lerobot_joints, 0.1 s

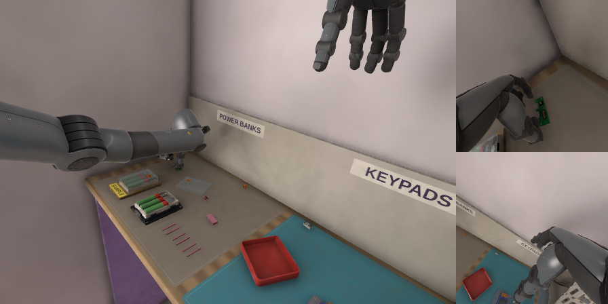R joints 105 40 -61 71 -107 91 -128, 606 34 441, 0 0 -100, 100 0 0, 96, tips 17 -13 122, 29 106 124, 6 107 125, -18 107 121. L joints 43 36 -13 34 3 -79 92, 614 604 18, 0 0 -100, 12 -99 0, 24, tips 17 -18 107, 27 -75 109, 6 -44 75, -13 -41 66. Torso joints 705. Camera 246 -155 457, 58 70 -42, 79 -61 7
{"right_j1.pos": 104.8, "right_j2.pos": 39.8, "right_j3.pos": -61.5, "right_j4.pos": 71.4, "right_j5.pos": -106.6, "right_j6.pos": 90.8, "right_j7.pos": -127.6, "right_grip.pos": 100, "right_thumb_x.pos": 16.8, "right_thumb_y.pos": -12.7, "right_thumb_z.pos": 121.9, "right_index_x.pos": 29.1, "right_index_y.pos": 105.9, "right_index_z.pos": 123.5, "right_middle_x.pos": 5.6, "right_middle_y.pos": 107.0, "right_middle_z.pos": 124.6, "right_ring_x.pos": -18.0, "right_ring_y.pos": 106.8, "right_ring_z.pos": 121.1, "left_j1.pos": 43.1, "left_j2.pos": 36.3, "left_j3.pos": -13.5, "left_j4.pos": 34.1, "left_j5.pos": 3.2, "left_j6.pos": -78.7, "left_j7.pos": 91.9, "left_grip.pos": 25, "left_thumb_x.pos": 17.3, "left_thumb_y.pos": -18.2, "left_thumb_z.pos": 107.3, "left_index_x.pos": 26.5, "left_index_y.pos": -74.7, "left_index_z.pos": 108.8, "left_middle_x.pos": 5.6, "left_middle_y.pos": -43.6, "left_middle_z.pos": 74.7, "left_ring_x.pos": -13.1, "left_ring_y.pos": -40.6, "left_ring_z.pos": 66.5, "t1.pos": 704.9}

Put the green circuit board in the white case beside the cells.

{"right_j1.pos": 104.8, "right_j2.pos": 39.8, "right_j3.pos": -61.5, "right_j4.pos": 71.4, "right_j5.pos": -106.6, "right_j6.pos": 90.8, "right_j7.pos": -127.6, "right_grip.pos": 100, "right_thumb_x.pos": 16.8, "right_thumb_y.pos": -12.7, "right_thumb_z.pos": 121.9, "right_index_x.pos": 29.1, "right_index_y.pos": 105.9, "right_index_z.pos": 123.5, "right_middle_x.pos": 5.6, "right_middle_y.pos": 107.0, "right_middle_z.pos": 124.6, "right_ring_x.pos": -18.0, "right_ring_y.pos": 106.8, "right_ring_z.pos": 121.1, "left_j1.pos": 44.4, "left_j2.pos": 35.4, "left_j3.pos": -14.7, "left_j4.pos": 29.8, "left_j5.pos": 3.3, "left_j6.pos": -75.6, "left_j7.pos": 92.8, "left_grip.pos": 26, "left_thumb_x.pos": 17.4, "left_thumb_y.pos": -18.3, "left_thumb_z.pos": 107.5, "left_index_x.pos": 26.6, "left_index_y.pos": -74.1, "left_index_z.pos": 108.9, "left_middle_x.pos": 5.6, "left_middle_y.pos": -43.6, "left_middle_z.pos": 74.8, "left_ring_x.pos": -13.1, "left_ring_y.pos": -40.8, "left_ring_z.pos": 66.6, "t1.pos": 704.9}
